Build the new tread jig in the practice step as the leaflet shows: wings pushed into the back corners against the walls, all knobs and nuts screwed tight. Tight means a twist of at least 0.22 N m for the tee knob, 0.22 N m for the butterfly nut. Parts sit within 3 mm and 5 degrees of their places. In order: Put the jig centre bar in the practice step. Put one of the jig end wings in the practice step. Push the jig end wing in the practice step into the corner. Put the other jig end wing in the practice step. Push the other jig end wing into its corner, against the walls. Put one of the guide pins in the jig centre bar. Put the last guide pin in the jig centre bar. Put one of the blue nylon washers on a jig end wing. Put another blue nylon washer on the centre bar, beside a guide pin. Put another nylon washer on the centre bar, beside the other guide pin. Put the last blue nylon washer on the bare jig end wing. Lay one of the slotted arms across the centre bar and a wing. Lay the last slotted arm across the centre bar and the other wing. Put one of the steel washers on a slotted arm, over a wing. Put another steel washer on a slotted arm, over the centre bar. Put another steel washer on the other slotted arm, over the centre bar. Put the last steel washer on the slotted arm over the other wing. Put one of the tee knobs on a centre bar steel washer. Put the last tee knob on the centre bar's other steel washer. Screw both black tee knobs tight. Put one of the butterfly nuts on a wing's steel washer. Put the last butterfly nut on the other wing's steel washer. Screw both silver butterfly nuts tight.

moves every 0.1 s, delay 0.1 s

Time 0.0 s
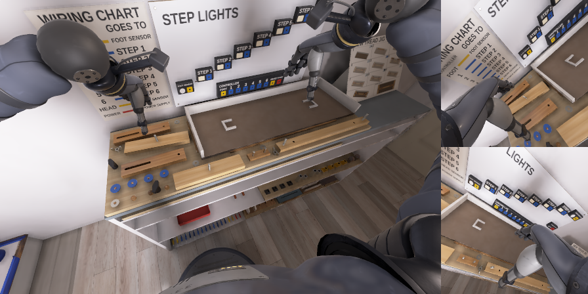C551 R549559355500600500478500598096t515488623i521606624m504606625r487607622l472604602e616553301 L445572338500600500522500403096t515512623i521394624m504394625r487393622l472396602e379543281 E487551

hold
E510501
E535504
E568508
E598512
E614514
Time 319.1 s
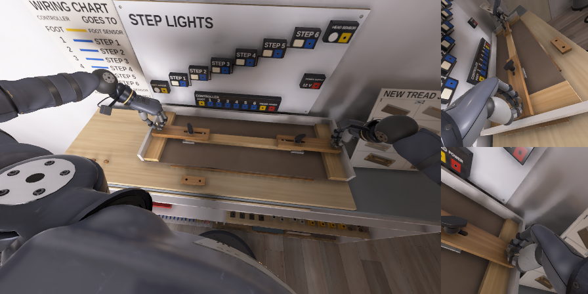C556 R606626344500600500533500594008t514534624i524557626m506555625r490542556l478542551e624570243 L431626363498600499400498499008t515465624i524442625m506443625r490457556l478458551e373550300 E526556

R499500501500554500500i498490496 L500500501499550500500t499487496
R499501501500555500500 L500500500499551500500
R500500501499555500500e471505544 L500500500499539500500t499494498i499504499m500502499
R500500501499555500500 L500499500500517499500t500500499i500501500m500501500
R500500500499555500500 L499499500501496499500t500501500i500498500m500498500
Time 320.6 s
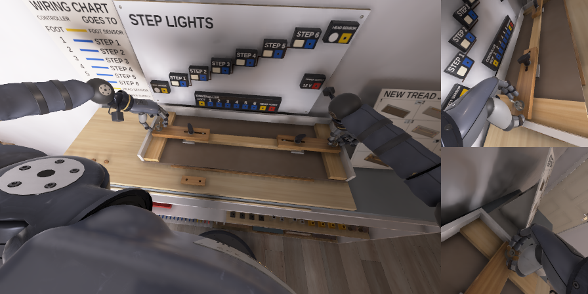C556 R607626344500600500599500515033t514522624i524569625m506569625r490541558l478540553e609577266 L431626364500600499416499445044t515482625i524424626m506424625r490459564l478461556e371544294 E526556

R499501499500476501500i500504500r500500506l500501504 L501500499501476500500l501500502
R500500500500477501500m500501500l501499504e514495482 L501500500500476500500
R500500500500477500500r500499505l501499504 L500500500500475500500
R500500500501476500500r500500502 L500500500500474500500l500500501
R500501499501475501500 L500500500500473500500
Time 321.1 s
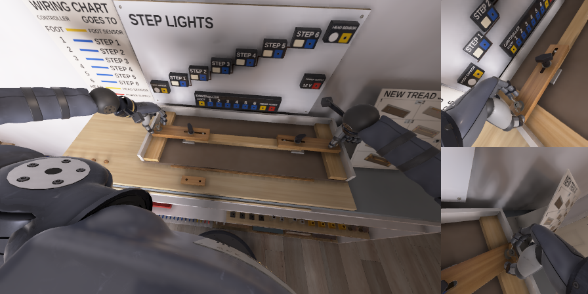C556 R606626344501600500582500557044t515517624i524576625m506577625r490540565l479539559e616575256 L431626363500600500450500413044t515483625i524424626m506424625r490460566l479461559e370540291 E526556

R501500500500474501500 L500500501500472500500
R500500500500467500500e512492480 L500500501500465500500
R500500500500458500500 L500500501500456500500t500498500i500502500m500502500
R501500500500456500500 L501500501501454500500t500494500i500505500m500505500
R501500500501458501500e508487489 L501500500500456500500i500505500m500505500
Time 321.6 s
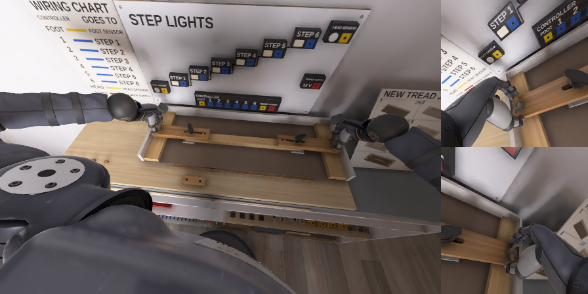C556 R606626344501600499532501595044t515517624i524576625m506577625r490540566l479539559e623572245 L431626364501600500514500401042t515482625i524425626m506425625r490460566l479461559e371546296 E526556

R501500500501461501500 L500500500500459500500t500495500i500506500m500505500
R501499500500463501500 L500501500499461501500t500495500i500506500m500505500
R500499500500463500500 L500501500499461501500t500495500i500506500m500505500
R500500501500462500500t500505500i500495500m500495500 L500501500499469501500t500495500i500506500m500505500
R501501500500460500500 L500501499499484501500t500495500i500506500m500505500
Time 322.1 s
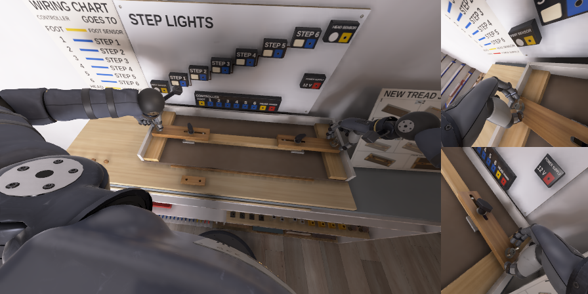C556 R606626344501600500462501592044t515517624i524576625m506576625r490540566l479539559e624568244 L431625364500600501577500436025t515474625i524434626m506433625r490460566l479461559e380556311 E526556

R500500500500458501500i500495500 L500500499499495500500t500495500i500506500m500505500
R499499500500455500500t500504500i500495500m500495500 L500500499t500495500i500506500m500505500
R498499500501455500500i500495500m500495500 Lt500495500i500506500m500505500
R499499500501471500500t500503500i500495500 Lt500499500i500506500m500505500
R500500500500489500500t500503500i500495500m500495500 Lm500506500
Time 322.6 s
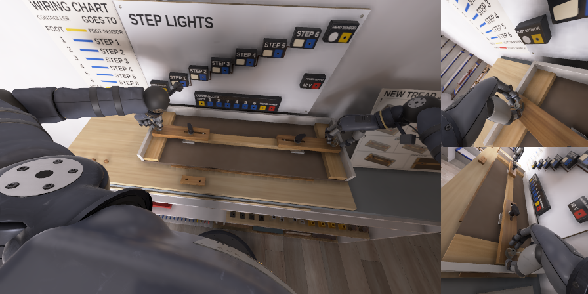C556 R606626344499600501408499540029t515524624i524568625m506568625r490540566l479539559e615571260 L431626364500600500582500443012t515469625i524442626m506440626r490460566l479461559e382558314 E526556

Rt500504500i500495500m500495500 Li499500499m500506499
Rt500504500i500495500m500495500 Lm500503499
Rt500504500i500495500m500495500 Lt501491498i499505498r500500499
Rt500504500i500495500m500495500 Lt501486496i499509498m500504497r500500497l500500498
Rt500504500i500495500m500495500 Ll501500497
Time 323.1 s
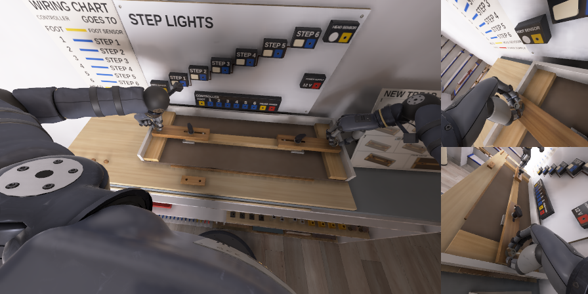C556 R606626344499600500407499536017t515529624i524560625m506561625r490540566l479539559e613571263 L431626364500600500582500442010t515469625i524444625m506443626r490460566l479461559e382558314 E526556

Rt500504500i500494500m500499500 Lm500505497r500500497
Rt500504500i500499500 Lr500500497l501499497
Rt500504500m500501499 Lr500500497
R501501500500514499500t500502499i499496499m500497499e511499485 L500500500500515500500r500500497l500500498
R501501500499536499500t500506498i498492498m500494498r500500499l500500499 L500500500500537500500r500500497l500500498
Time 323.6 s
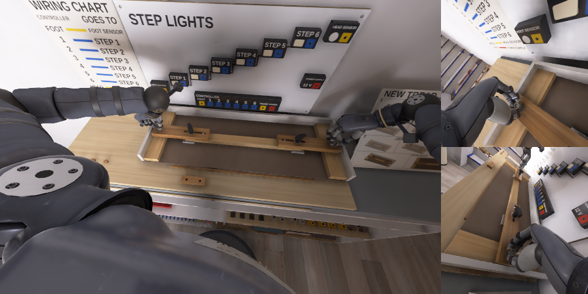C556 R606626344500600500408500538011t516533625i524558626m506560625r490540566l479539559e613571263 L432626363500600500580500440008t514467625i525445626m507444625r490460561l479460555e382558314 E526556

R500500498500546500500t500511496i498489496m500493497r500500497l501500497 L500499499500547500500
R501499499501544500500t501513496m500492497 L500500499500545500500t502486496r500499497l500499498
R502500500501540500500r500500497e515490473 L500500500500541500500t501485496i497509497m499506498l500499498
R501500500501539500500t503512496i498493497r500500497l501500498 L500500500501540500500t501484495i497510496
R501499499501538500500l500500498e507494486 L499500499500539499500r499499499l500499499
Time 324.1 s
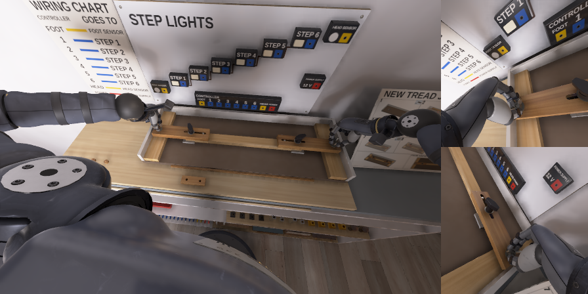C556 R606626344500600499460501592008t514534624i525555625m507559625r490540563l479539556e623569246 L432626364499600500514500401008t516467625i524444626m506444625r490459557l478459552e373548299 E526556

R501500499500537500500t503512496m499492496r500500497l500500498 L499500499500538499500e495481483
R502499500500531500500r500500497l500500498 L499500499500532499500t500485495r500498499e500482493
R501499500500525500500 L499500499500526500500
R501499500500522500500i497492497r500501497l500501498 L499500500500522500500e502487501
R501499500500521500500 L499500500500521500500
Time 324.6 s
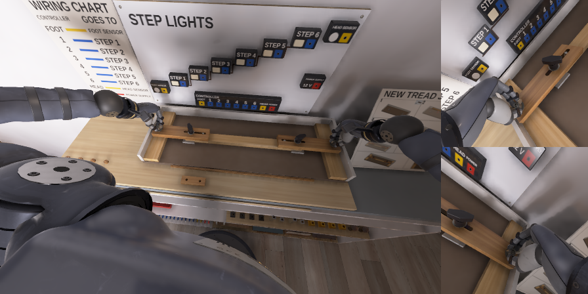C556 R606626344500600500516500599008t515534624i525556625m507559625r490540559l479539553e625568243 L432626363500600500456499410007t516467624i525444626m506444625r490457556l478459551e371539292 E526556

R501499500501520500500 L499500500500521500500
R501499500500520499500 L499500500500520500500
R501499499500521499500t503512496m499493497r499501499l500501499 L499500500500520500500
R501499499500520500500 L499500500500521500500
R501499500500520500500 L499500500500521499500
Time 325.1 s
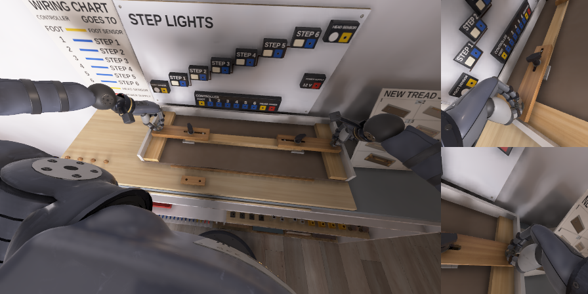C556 R606626344500600501551499586008t516534624i524556625m506558625r490541557l478541551e623570246 L431626363499600500426500433007t516466624i525444626m506444625r490457556l478459551e372536294 E526556

R501499500499520500500r500502499l500501500 L499500500500521499500
R500499499499524500500 L499500500500524500500
R500500499500534500500e485503526 L499501500500536500500t499486495i497511496
R500500500500544500500 L499500500499547500500
R500499500499551499500 L499500501499553500500
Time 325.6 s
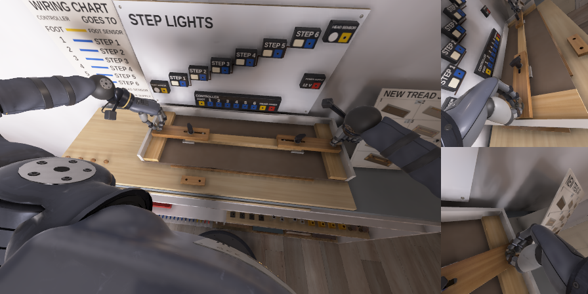C556 R606626344499600501587500550008t516533624i524556625m506557625r490543556l478542551e617573255 L431626363500600501402500480007t515466624i524444626m506444625r490457556l478459551e372544298 E526556

R500499500499553499500t501513496i499493498 L499501501500555500500
R500499500499554500500e463503540 L499500501500556500500
R500499500500550500500t501510497i499495498m500496498 L499500501500552501500t499490497i498509497m500505498
R500498500500530499500t501504499i499499499m500499499 L499499501499531501500t500497499i499503499m500502499
R500498500500506499500t501499500i500502500m500501500 L499497501499507501500t500501500i500499500m500499500
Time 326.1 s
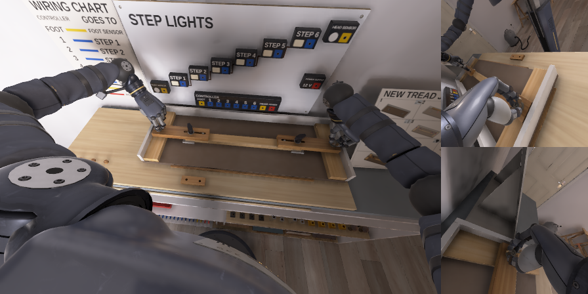C556 R606626344500600500592501460008t515533624i524555625m506558625r490543556l478542551e600576274 L431626363500600501427500568008t515466624i524443626m506444625r490457556l478459551e382560313 E526556

R500498499500486500500t502498500i500503500m500502500 L499497500500487500500t500502500i500498500m500498500
R500498499500473500500t502497500i500504500m500503500 L500498499500474500500t500504500i500497500m500497500
R500500499500462500500t501496500i500505500m500504500e528496474 L500499499500462500500t500505500i499497499m500497499
R500501500500454500500t500488500i500515500m500512500r500498504l501498502 L501500500500453500500t500511500i500485499m500487499r500500503l500500503
R500500499500451500500t499487500i500517500m500515500l500499503 L500500500500449500500t500514500i499483499m500483499r500501504l500501503
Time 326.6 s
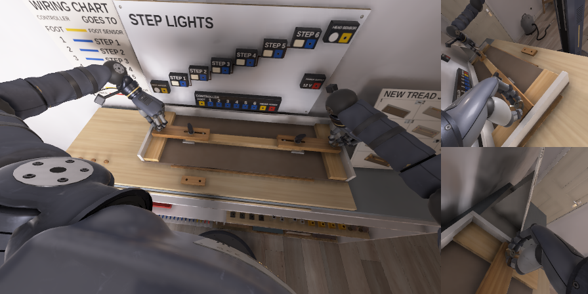C556 R607626344500600500600500501018t516528624i524560625m506562625r490543556l478542551e606575269 L431626363500600500406499533017t515471624i524439626m506439626r490457556l478459551e379556309 E526556

R500500499500451501500t499491500r500498507l501498506 L500499499500449499500t500510500i500486499r500502507l501502506
R500501499500455501500r500500504l500500504e524492467 L500499499500452499500i500495500m500494500r499501504
R500501499500459500500r500500502l500500502 L500500499500457500500i500499500r499499503l500500503
R499500500501465500500r500500502l500500502 L501500500500464500500r500500502l500500502
R499500501501474501500 L501500500500473499500r500500502l500500502
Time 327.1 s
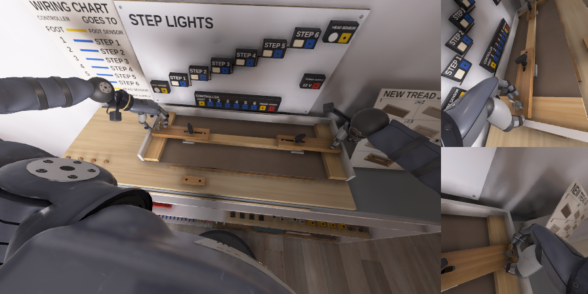C556 R607626344501600500567500574044t515518624i524576625m506576625r490541562l478540557e620572252 L431626364499600500413499450044t515482624i524423626m506424625r490458563l478460557e372541296 E526556

R500500501500481501500r500500502 L501500500501480499500
R500500500500483501500r500500502l500500501 L500500500501482500500r500501501
R500500500500484500500 L500500500500483500500r500501501
R500500500501484500500r500499501l501500501e504494493 L501500499499483499500e504491503
R500500500501482501500r500499501 L501500500500481500500r500500501
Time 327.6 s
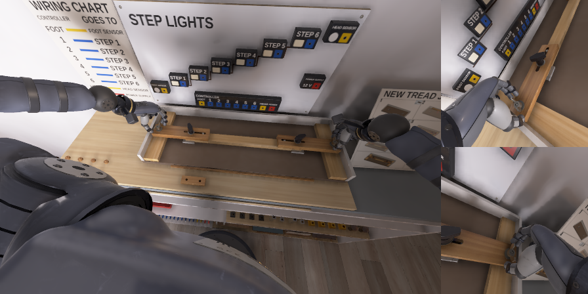C556 R606626344501600500536500593044t515518624i524576625m506576625r490541565l478540559e623570245 L431626363500600500437500422044t515482624i524423625m506424625r490460565l478460559e373533295 E526556

R501500500500479501500l501499501e505490493 L500500500500478500500
R500500500500477500500 L500500501500475500500
R500499500500476500500 L499500501500474500500
R500500499500473500500 L500500501501472500500
R501500500500469500500 L500500500501468500500
